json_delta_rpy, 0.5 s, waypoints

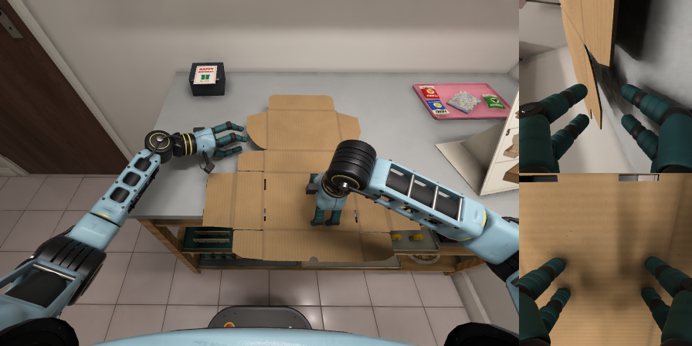R 396 -150 823, 20 0 -98, -98 1 -20, 80, tips 19 -48 131, 19 48 132, -19 48 131, -19 -48 131. L 597 70 845, 42 -86 -30, 12 38 -92, 33, tips 19 23 131, 19 -26 131, -19 -26 131, -19 26 131. Base. Head 1 55. Camera 122 2 1342, 58 0 -82, 1 -100 0

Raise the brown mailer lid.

{"right": {"position": {"x": 1.6, "y": -0.6, "z": -1.9}, "rotation": {"roll": 0.1, "pitch": -0.3, "yaw": 0.0}, "grip": 0.72, "thumb": {"thumb_x": 0.0, "thumb_y": -0.2, "thumb_z": 0.0}, "index": {"index_x": 0.0, "index_y": 0.0, "index_z": -0.6}, "middle": {"middle_x": 0.0, "middle_y": -0.7, "middle_z": -0.1}, "ring": {"ring_x": 0.0, "ring_y": -0.3, "ring_z": 0.0}}, "left": {"position": {"x": -0.9, "y": -84.6, "z": -2.7}, "rotation": {"roll": -3.9, "pitch": -3.1, "yaw": -18.5}, "grip": 0.07, "thumb": {"thumb_x": 0.0, "thumb_y": -13.2, "thumb_z": -2.3}, "index": {"index_x": 0.0, "index_y": 16.5, "index_z": -4.1}, "middle": {"middle_x": 0.0, "middle_y": 17.0, "middle_z": -4.1}, "ring": {"ring_x": 0.0, "ring_y": -17.1, "ring_z": -4.1}}, "base": {"forward": 0.1, "left": 0.0, "turn_left": 0.0}}
